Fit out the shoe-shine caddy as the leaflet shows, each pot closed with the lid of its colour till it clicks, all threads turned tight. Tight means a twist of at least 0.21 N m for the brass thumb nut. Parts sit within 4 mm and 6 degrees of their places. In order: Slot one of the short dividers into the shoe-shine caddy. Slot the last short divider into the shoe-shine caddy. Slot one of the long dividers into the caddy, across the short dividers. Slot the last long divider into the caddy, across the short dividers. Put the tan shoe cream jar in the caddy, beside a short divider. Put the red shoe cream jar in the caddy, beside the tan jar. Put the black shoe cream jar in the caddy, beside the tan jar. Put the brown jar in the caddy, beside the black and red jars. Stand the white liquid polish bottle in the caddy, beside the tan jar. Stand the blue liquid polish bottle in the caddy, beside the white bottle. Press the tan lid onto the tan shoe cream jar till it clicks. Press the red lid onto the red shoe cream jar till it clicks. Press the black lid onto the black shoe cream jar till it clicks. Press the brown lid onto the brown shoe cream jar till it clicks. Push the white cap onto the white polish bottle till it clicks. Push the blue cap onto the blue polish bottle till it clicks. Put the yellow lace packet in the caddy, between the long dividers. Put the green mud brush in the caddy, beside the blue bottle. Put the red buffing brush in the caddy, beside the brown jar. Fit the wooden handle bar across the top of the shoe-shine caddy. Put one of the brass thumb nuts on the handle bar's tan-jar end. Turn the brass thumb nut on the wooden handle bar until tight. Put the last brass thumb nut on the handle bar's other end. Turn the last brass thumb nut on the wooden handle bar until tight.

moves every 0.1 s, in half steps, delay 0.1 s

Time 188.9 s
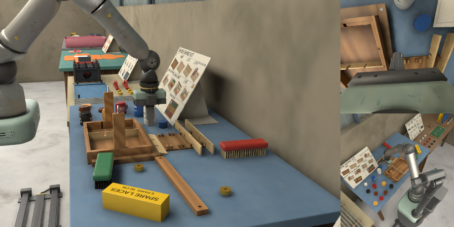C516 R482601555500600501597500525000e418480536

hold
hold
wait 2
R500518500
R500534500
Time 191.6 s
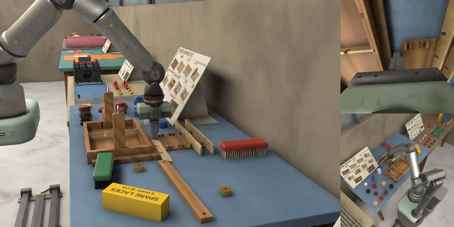C516 R487608539500600500597500525000e422487528

R501498502
hold
hold
hold
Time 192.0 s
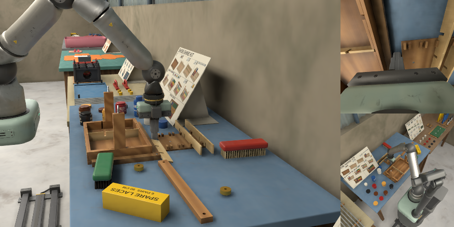C516 R487608539500600500597500525000e422486528

R498476501
R499448498
R502426486
R509422471500500500540
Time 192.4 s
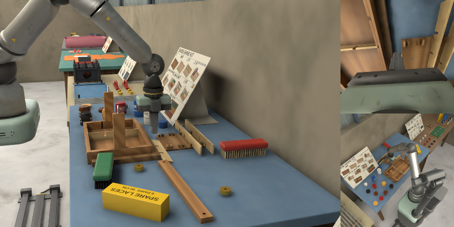C516 R486600539500600500597500525000e419483529

R516440444500500500540
R521470420501500502527
R525498409
R524516408
